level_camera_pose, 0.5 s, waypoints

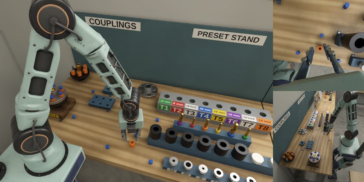R -29 734 520, -2 99 14, 100 1 9, 42. Base. Camera 797, 0 66 75, 100 1 0
R493683380498599514600501509042 B500500500

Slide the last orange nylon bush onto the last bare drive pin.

R494685378498599514600500509042
